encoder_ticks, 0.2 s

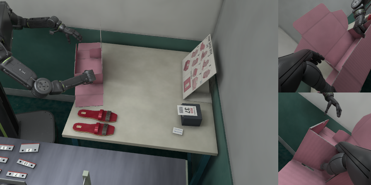R joints 46 32 -58 68 103 -63 -66, 521 -104 832, -12 22 -97, 16 97 20, 0, tips 10 38 103, 17 46 106, 3 49 106, -11 39 102, -24 41 92. L joints -2 46 -9 120 51 -42 -6, 487 216 930, 36 -22 -90, -77 47 -43, 81, tips 13 11 103, 18 -89 104, 3 -89 105, -10 -90 102, -24 -88 86. Torso joints 759. Base. Camera 477 -1431 2045, 22 67 -71, 97 -25 6
2572,2413,1393,2824,3219,1329,1301,0,10,38,103,17,46,106,3,49,106,-11,39,102,-24,41,92,2027,2567,1949,3418,2632,1576,1985,81,13,11,103,18,-89,104,3,-89,105,-10,-90,102,-24,-88,86,759,0,0,2048

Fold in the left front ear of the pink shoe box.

2591,2376,1390,2738,3247,1269,1288,0,19,76,75,16,19,92,4,33,98,-11,39,102,-23,41,92,2064,2547,1899,3337,2653,1618,1928,81,13,11,103,18,-89,104,3,-89,105,-11,-90,102,-24,-88,86,758,0,0,2048
